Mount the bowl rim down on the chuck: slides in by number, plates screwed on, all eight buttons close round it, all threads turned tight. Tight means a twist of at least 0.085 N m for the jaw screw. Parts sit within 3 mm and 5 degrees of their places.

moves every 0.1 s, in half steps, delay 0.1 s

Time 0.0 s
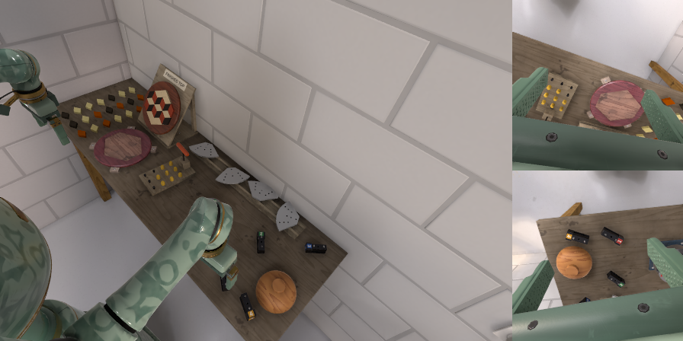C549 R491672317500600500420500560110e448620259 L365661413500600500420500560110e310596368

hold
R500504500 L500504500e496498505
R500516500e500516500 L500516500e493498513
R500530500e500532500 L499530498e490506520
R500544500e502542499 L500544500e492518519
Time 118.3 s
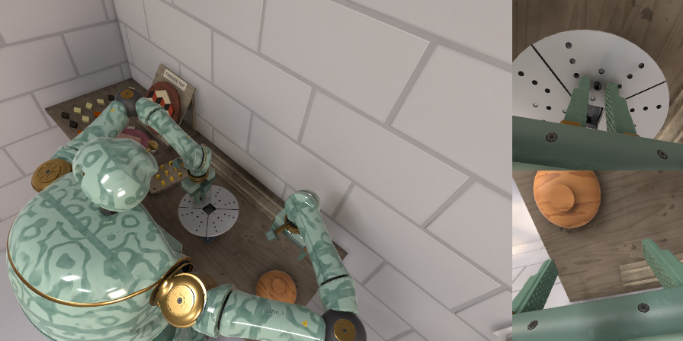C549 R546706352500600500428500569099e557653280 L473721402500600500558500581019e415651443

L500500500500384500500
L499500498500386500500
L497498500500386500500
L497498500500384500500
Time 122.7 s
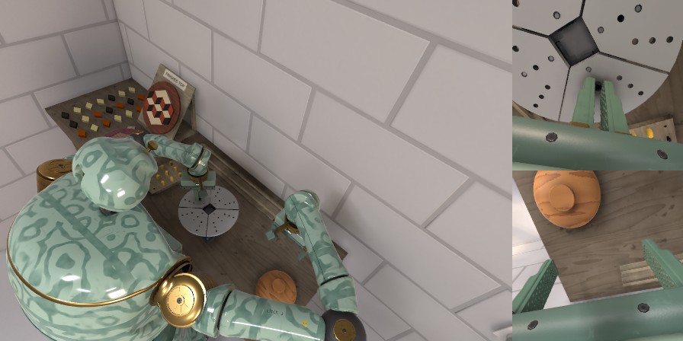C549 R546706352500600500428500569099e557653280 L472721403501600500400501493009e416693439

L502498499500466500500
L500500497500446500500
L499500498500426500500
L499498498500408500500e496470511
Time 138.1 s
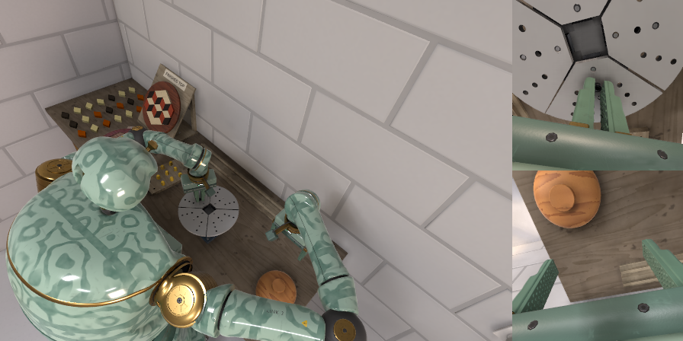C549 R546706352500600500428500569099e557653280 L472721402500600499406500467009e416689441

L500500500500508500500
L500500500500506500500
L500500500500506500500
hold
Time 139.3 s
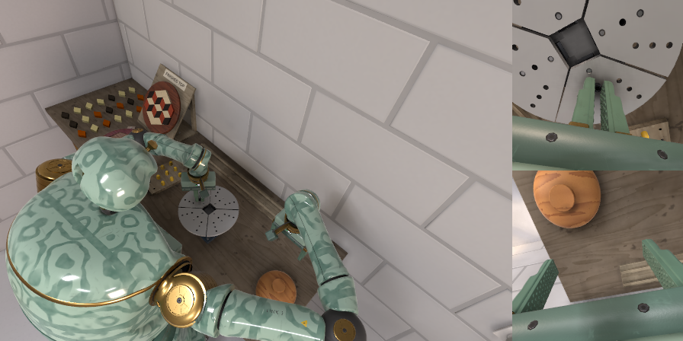C549 R546706352500600500428500569099e557653280 L472721402500600499401500490009e416691440

hold
L503500500502488499510
L503500500502472499500
L500498500502452499500
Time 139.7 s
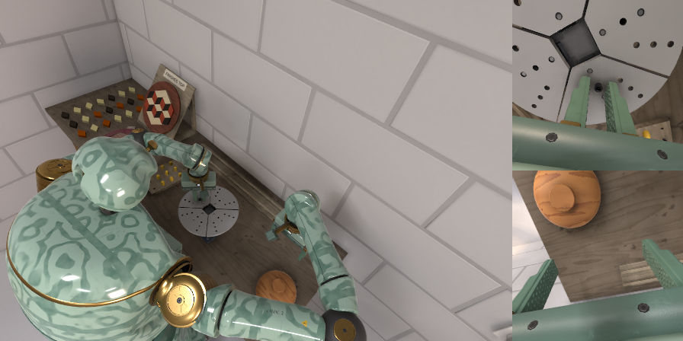C549 R546706352500600500428500569099e557653280 L473722402500600500401500486019e416691440

L498498501502434499500e496482508
L497500500500418500500
L499500498500408500500
L500498500499402498500
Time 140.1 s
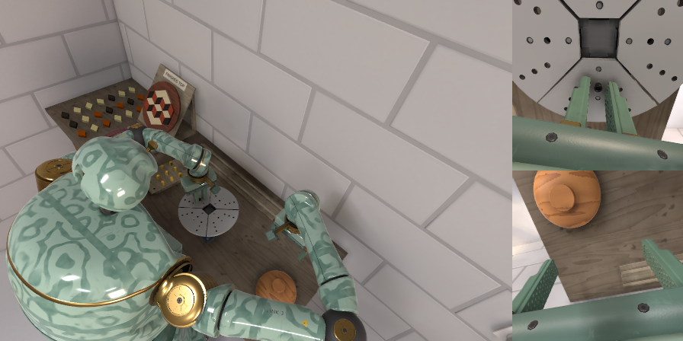C549 R546706352500600500428500569099e557653280 L473722402500600500421500438019e415687441

L500498500499406498500
L499498498500424500500e499476506
L499500498500446500490
L499500498500472500500
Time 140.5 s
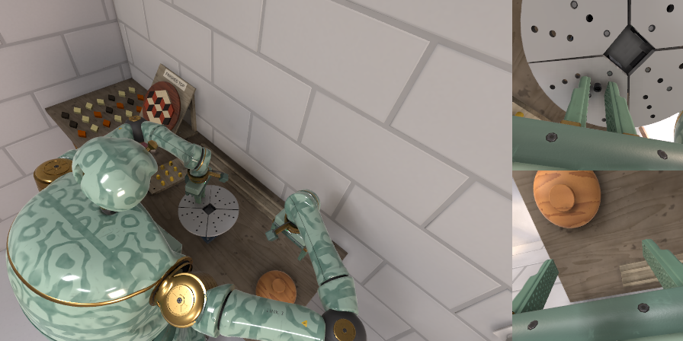C549 R546706352500600500428500569099e557653280 L473721402500600500473500404019e415679443

hold
hold
L499498498500500500495
L499498498500500500495
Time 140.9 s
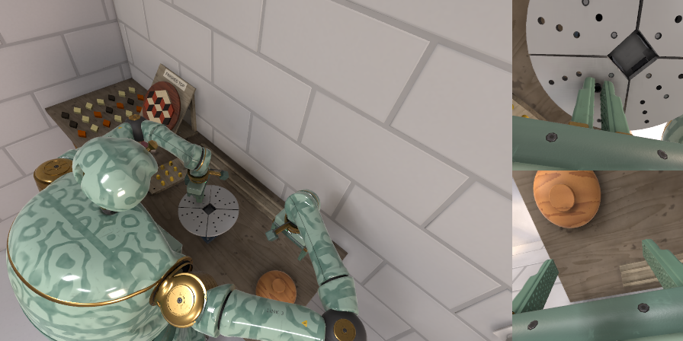C549 R546706352500600500428500569099e557653280 L473722402500600500481500402009e415678444

hold
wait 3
L499498498500514500500
L499498498500528500500
L499498498500534500500
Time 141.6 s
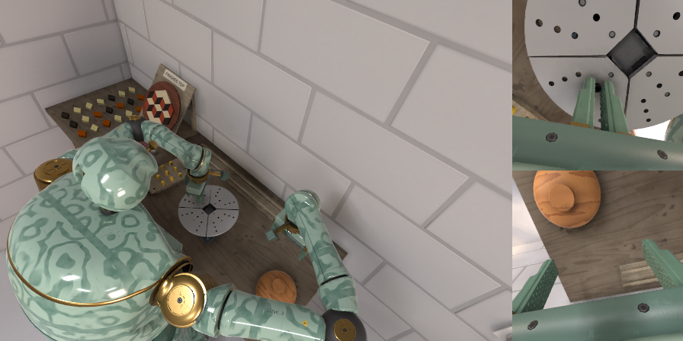C549 R546706352500600500428500569099e557653280 L473722402500600500474500403009e415679444

L499498498500532500500
L499498498500522500500
L500498500500516500500
L500498500500512500500
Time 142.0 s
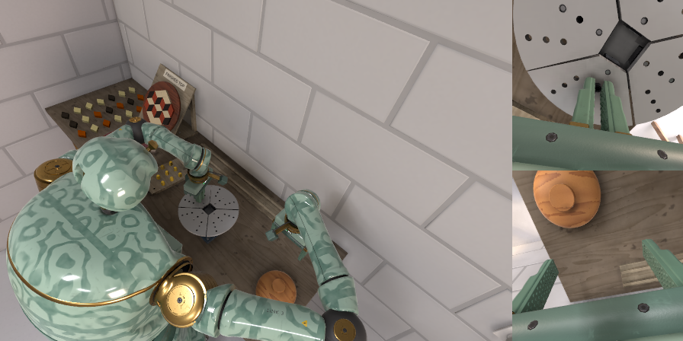C549 R546706352500600500428500569099e557653280 L473721402500600500456500410009e415681443

L500498500500510500500
L500498500500510500500
L500498500502512499500
L500498500502520499500
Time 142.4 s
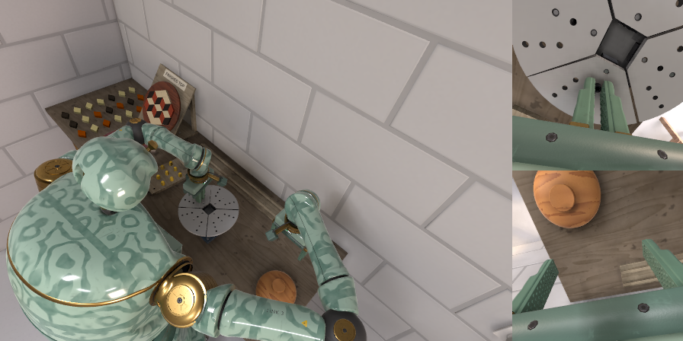C549 R546706352500600500428500569099e557653280 L473721402500600500448500414009e415681443

L500498500500528500500
L500498500500532500500
L500498500500532500500
L500498500500532500500
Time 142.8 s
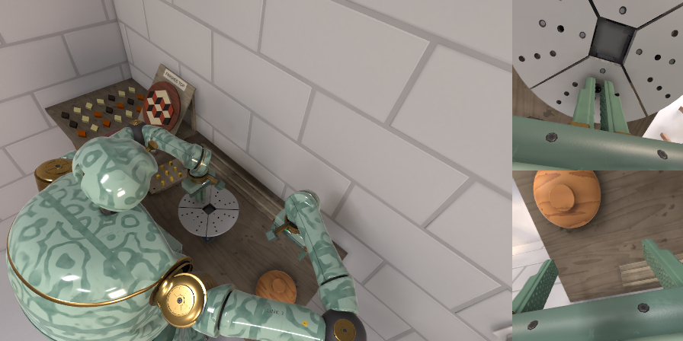C549 R546706352500600500428500569099e557653280 L473721402500600500431500427008e415683443

L500498500500532500500
L500498500502532499500e501518494
L500498500502532499500
L500498500500532500500
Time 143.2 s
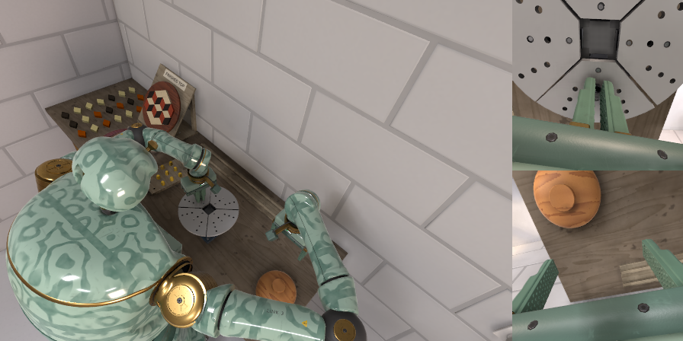C549 R546706352500600500428500569099e557653280 L473721402500600500416500445008e415686442

L500500500500490500500
hold
hold
hold
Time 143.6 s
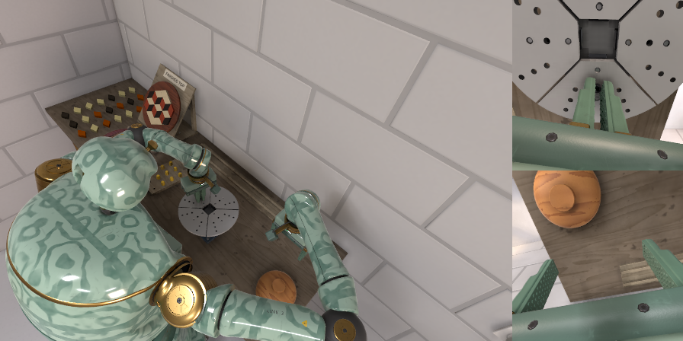C549 R546706352500600500428500569099e557653280 L473721402500600500417500444008e415686442

hold
L500500500500500500516
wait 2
L499498498
L499492498
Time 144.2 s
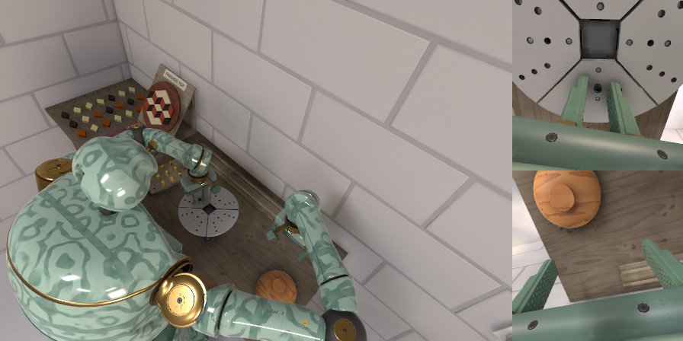C549 R546706352500600500428500569099e557653280 L473722402500600500417500444024e415686442

L497476500
L488466507500490500500
L464466522500470500500
L440476536500450500500
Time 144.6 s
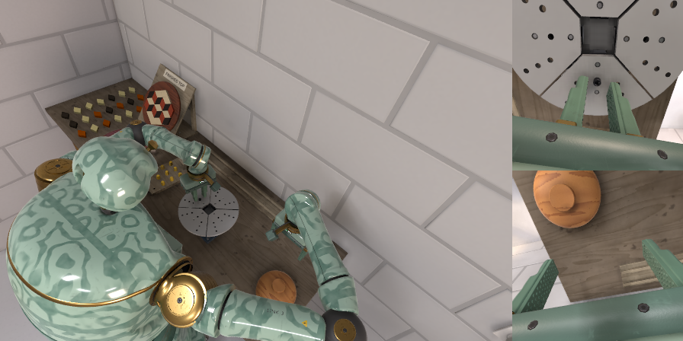C549 R546706352500600500428500569099e557653280 L472717403500600500418500442024e415682443

L423494547500438500500
L415508553500430500500
L412518556500426500500e383500515
L412522556498426501500e384506504
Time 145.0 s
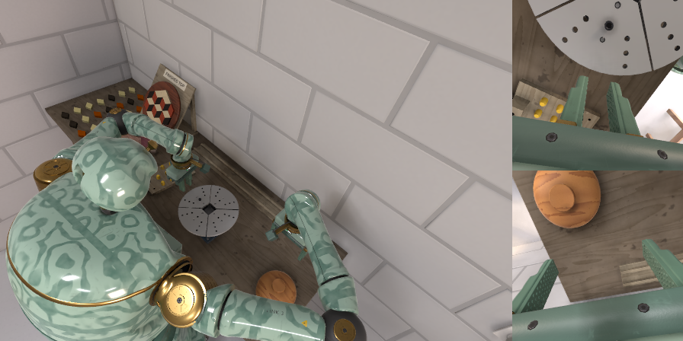C549 R546706352500600500428500569099e557653280 L456715412501600500451501413024e396676449

L412526556498428501500
L412530556500426500500
L410534554501426502500
L413538552501428502500
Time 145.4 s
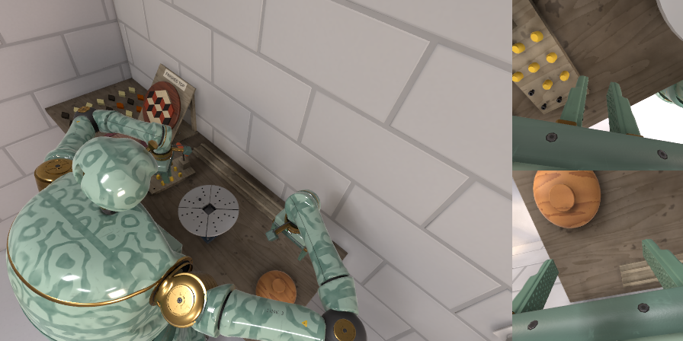C549 R546706352500600500428500569099e557653280 L437721424501600500505500400024e369677448

L418544551501432502500
L427550546500440500500
L446552534500456500500
L466546521501474502500
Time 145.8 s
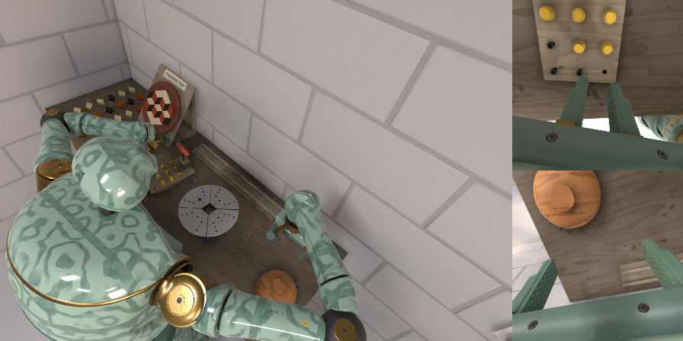C549 R546706352500600500428500569099e557653280 L420731435501600500553499415024e347677439

L485536509501488502500
L496522501500496500500
L499510498
hold
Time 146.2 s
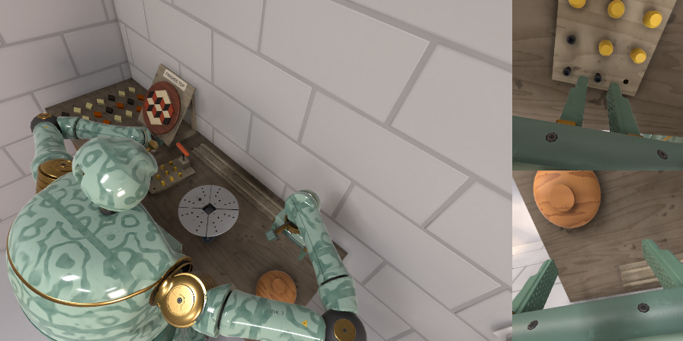C549 R546706352500600500428500569099e557653280 L415739438500600500564500423024e343679437

hold
L502512499
L502524499
L499524498
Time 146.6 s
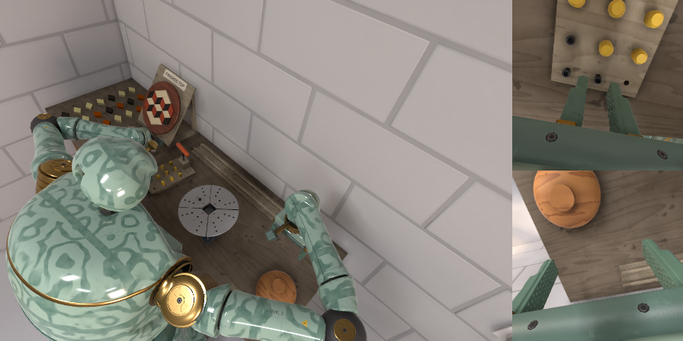C549 R546706352500600500428500569099e557653280 L415740438501600500564500423024e343679437

L497518500
L500510500
hold
hold
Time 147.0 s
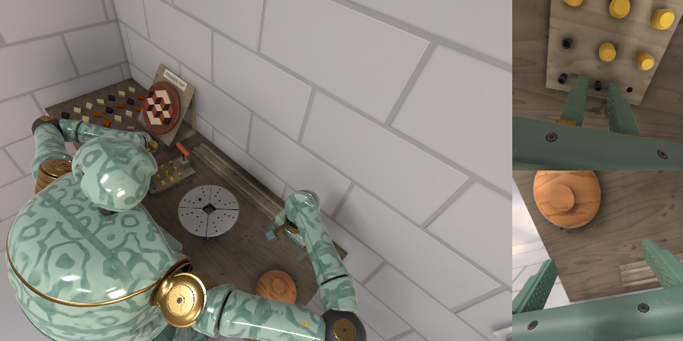C549 R546706352500600500428500569099e557653280 L415745438500600500563500423024e343681436

L500498500500500500476
hold
hold
L499500498
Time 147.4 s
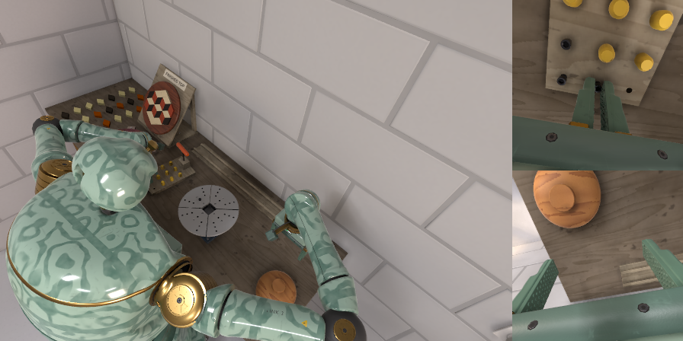C549 R546706352500600500428500569099e557653280 L415745438500600500564500423009e343681436

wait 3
L500480500
L502458499500498500500
L509432495500486500500
L523416490500468500500
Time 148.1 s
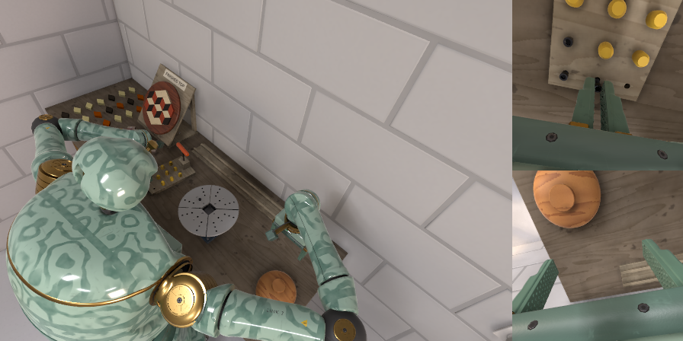C549 R546706352500600500428500569099e557653280 L416740438501600500564500423009e343679437

L547418479500440500500
L567430469498414501500
L576446464500400503500
L575462463501398502500
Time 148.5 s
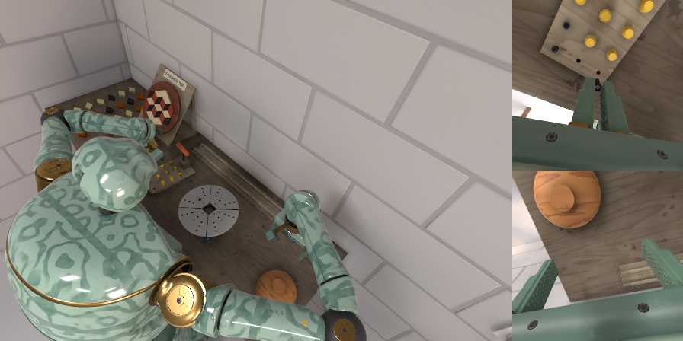C549 R546706352500600500428500569099e557653280 L425724434501600500590499456009e353675443

L575472463500398500500
L572476462499398498500
L569476459499396498500
L566476452502396499500
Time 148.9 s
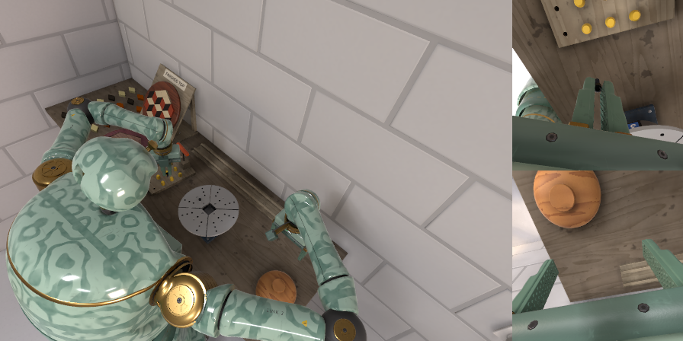C549 R546706352500600500428500569099e557653280 L441717426500600500595500530009e373667449

L561476445502398499500
L556476439499398498500
L549476432499398498500
L545478427499398498500
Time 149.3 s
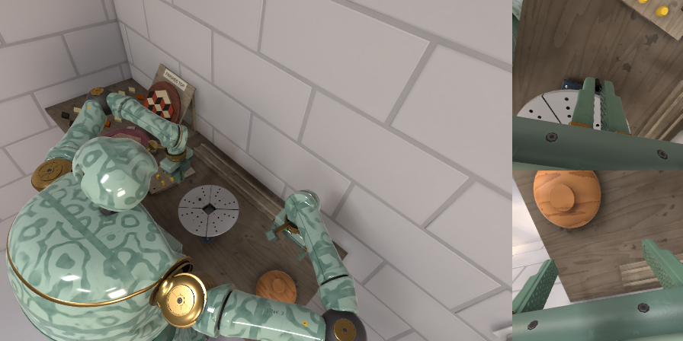C549 R546706352500600500428500569099e557653280 L455712414500600500547500588009e391655449

L544478423499398498500
L544480423499398498500
L543488424500400500500
L539498427499404498500
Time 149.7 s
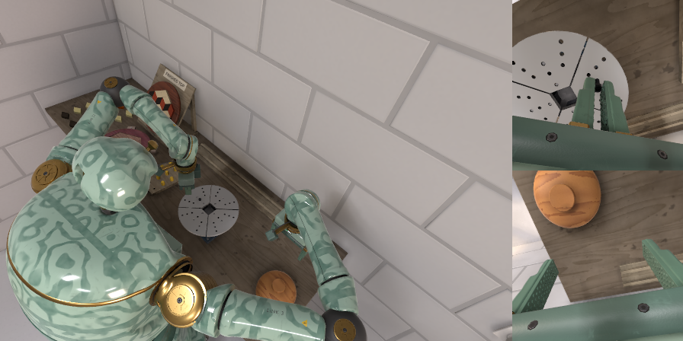C549 R546706352500600500428500569099e557653280 L465708398500600500473500596009e409639442

L534516439499420498500
L525532453499442498500
L513534475499468498500
L503528490499488498500
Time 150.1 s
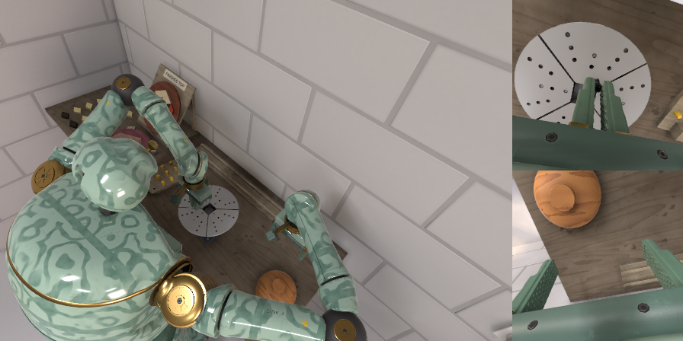C549 R546706352500600500428500569099e557653280 L472711385499600500424499565009e423631431

L499516498
hold
hold
hold
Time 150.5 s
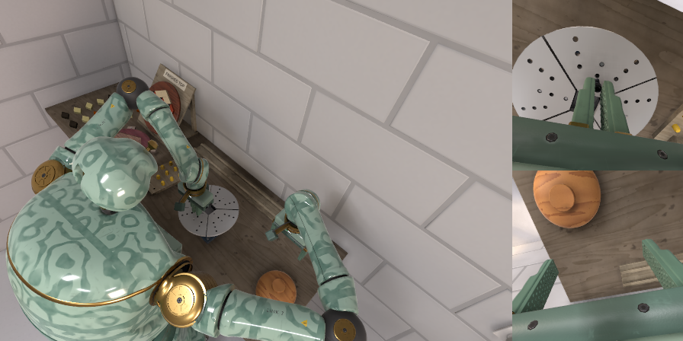C549 R546706352500600500428500569099e557653280 L472715384500600500420500560009e425632431

L499506498
L499514498
L499514498
L499512498
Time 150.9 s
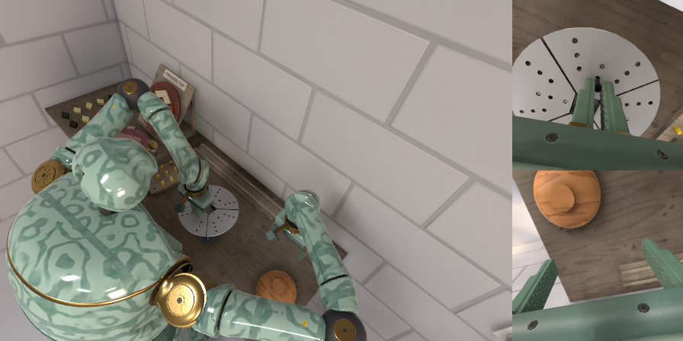C549 R546706352500600500428500569099e557653280 L472717384500600499420500561009e425633431

L500510500
L498508501
hold
L499502498
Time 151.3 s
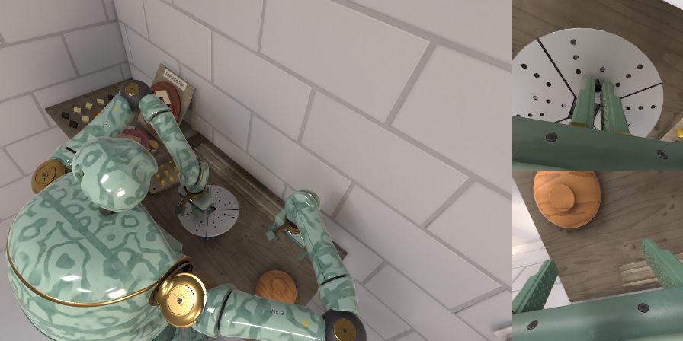C549 R546706352500600500428500569099e557653280 L472719384500600499421500561009e426635431

hold
hold
L500502500
L500506500
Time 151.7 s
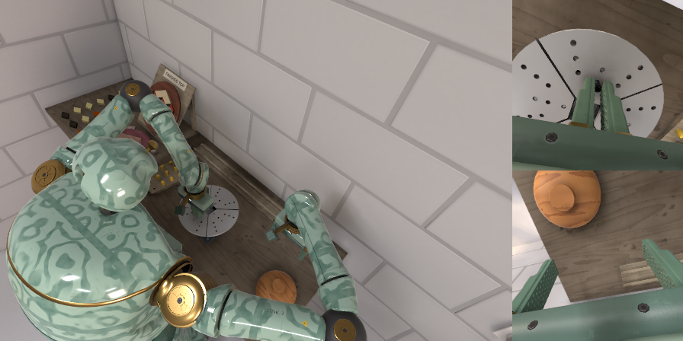C549 R546706352500600500428500569099e557653280 L472719384500600499420500561009e426635431

L500510500
L500508500500502500500
L500504500500514500500
L500500500499532498500
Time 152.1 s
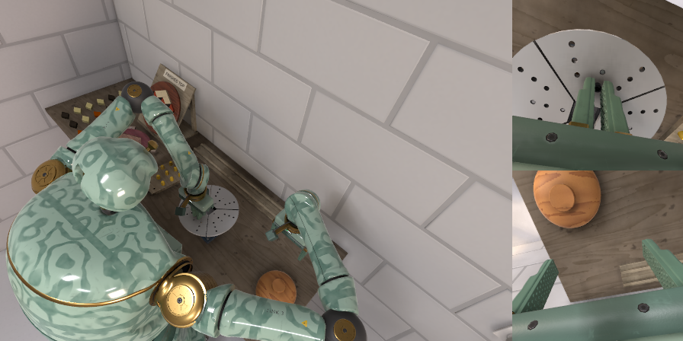C549 R546706352500600500428500569099e557653280 L473721384499600499422500562009e427636431

L500500500499556498500
L500500500500576500500
L500500500500594500500e499546518
L500500500500606500500
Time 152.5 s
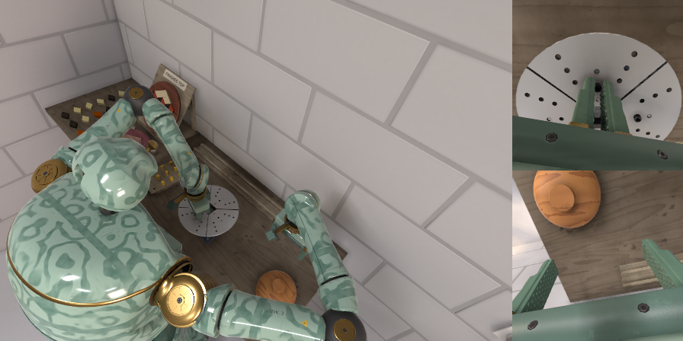C549 R546706352500600500428500569099e557653280 L472721384500600500458500591009e426641433

L500500500500610500500
L502500499500612500500
L502500499500612500500
L502500499500610500500e499552511
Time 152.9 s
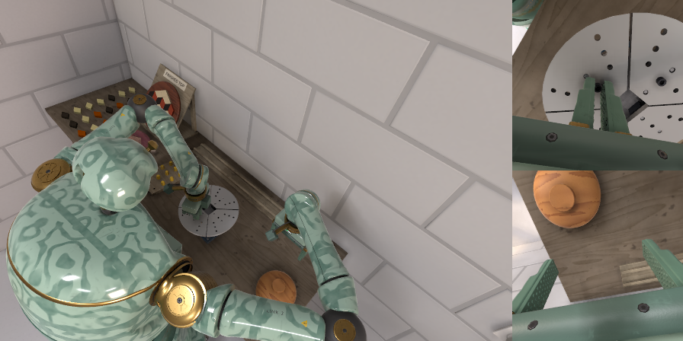C549 R546706352500600500428500569099e557653280 L473721384500600500539500592009e426651437

L500500500498610501500
L500500500498612501500
L502500499499612498500
L502500499499610498500e498550504
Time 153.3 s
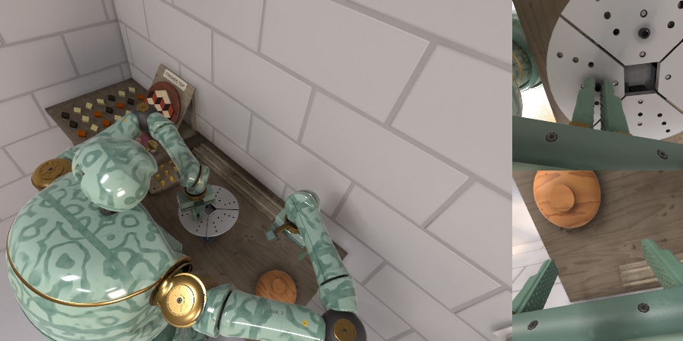C549 R546706352500600500428500569099e557653280 L473721384499600500594501533009e426661439

L500500500500612500500
L502500499500612500500
L502500499500610500500e501548494
L500500500499612498500
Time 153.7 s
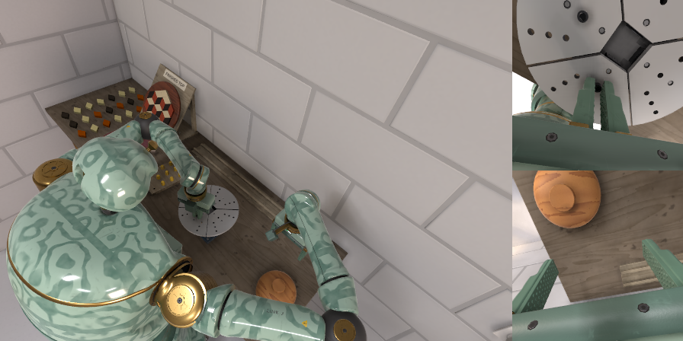C549 R546706352500600500428500569099e557653280 L473721384499600500588500452009e426670439

L500500500499612498500
L500500500500610500500e503546490
L502498499500612500500
L502498499500612500500
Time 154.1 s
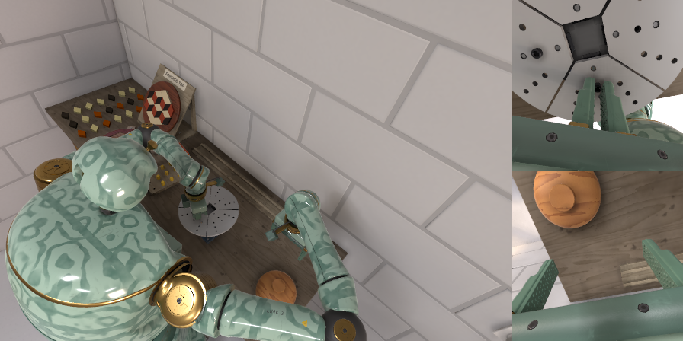C549 R546706352500600500428500569099e557653280 L473721384500600500523500403009e426681437

L500500500500610497500
L500500500499610498500e500522493
L500498500500612500500e502502499
L500500500500608500500e501496502
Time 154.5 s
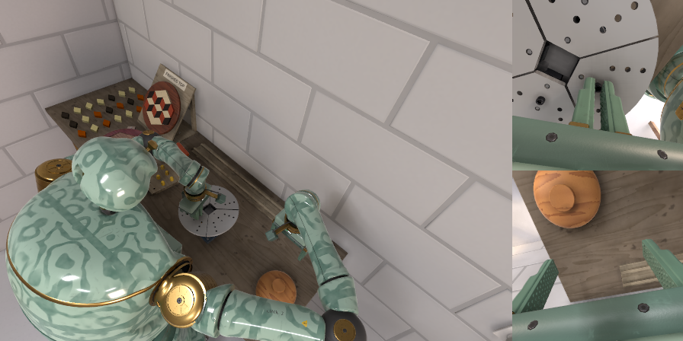C549 R546706352500600500428500569099e557653280 L473721384500600499444500417009e426688435

L500498500500588500500e500496500
L500498500500562500500
L501498502502532499500
hold
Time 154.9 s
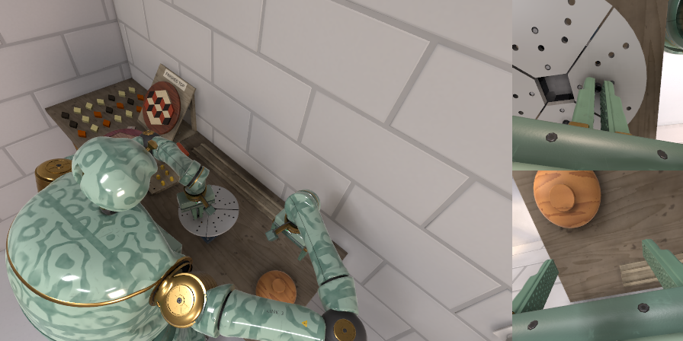C549 R546706352500600500428500569099e557653280 L473721384500600499408500462009e426688435

L501498502500502500500
hold
hold
L500496500502484499510
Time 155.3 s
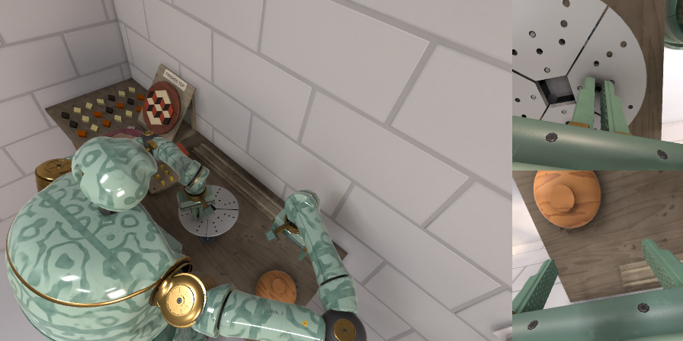C549 R546706352500600500428500569099e557653280 L473721384500600499407500464009e426689435

L500494500502466499500
L500494500500444500500
L499498498500426500500
L499498498500408500500
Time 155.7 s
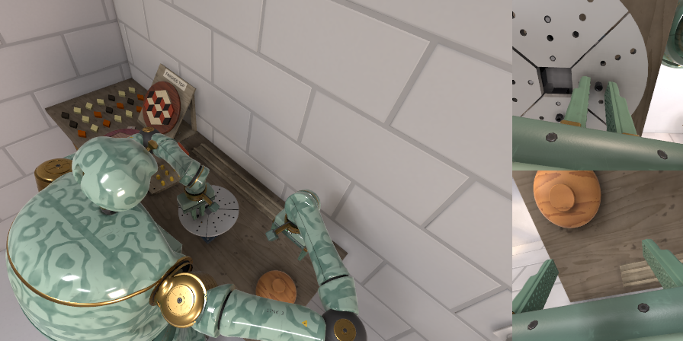C549 R546706352500600500428500569099e557653280 L473721384501600500422500437019e426685436

L500498500500396500500e500460510
L500498500500392500500
L497500500500392500500
L497500500500392500500
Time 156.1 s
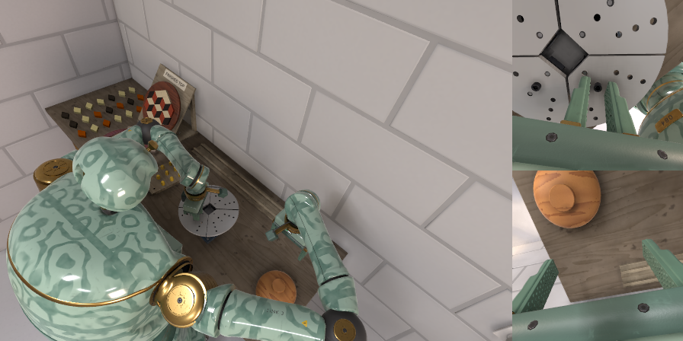C549 R546706352500600500428500569099e557653280 L473721384500600500488500401019e426676438

L499498498500394500500e500460503
L500498500500392500500
L499500498500392500500
L499498498500392500500
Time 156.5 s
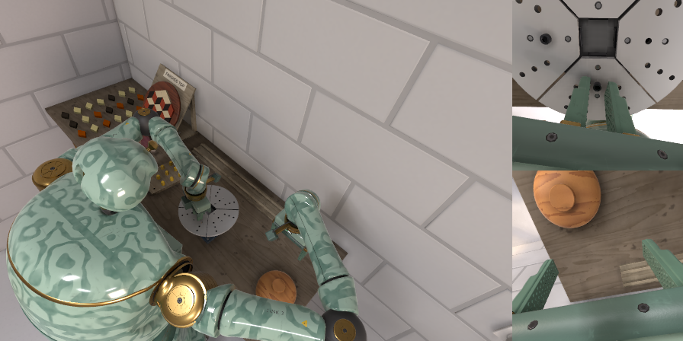C549 R546706352500600500428500569099e557653280 L473721384500600500564500423019e426666439

L499498498500392500500
L500498500502392499500e499460496
L500500500502394499500
L499500498500392500500
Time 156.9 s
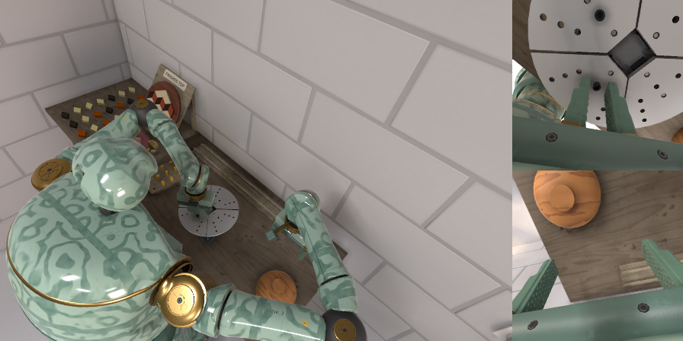C549 R546706352500600500428500569099e557653280 L473721384500600500600500493019e426656438

L497498500500392500500
L498498501500392500500
L497500500500392500500
L499500498500392500500
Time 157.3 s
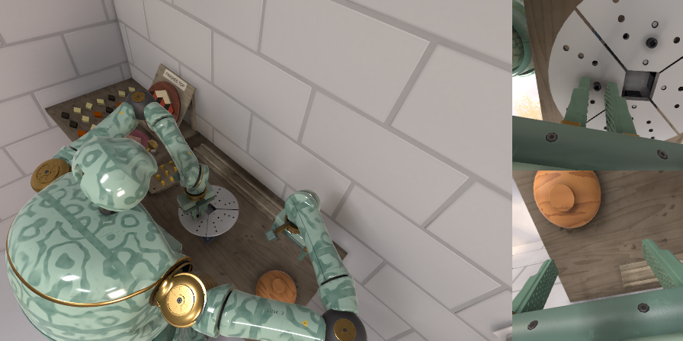C549 R546706352500600500428500569099e557653280 L473721384500600500574500567019e426647436

L500498500500392500500
L500498500500392500500
L499498498500394500500
L497498500500392500500
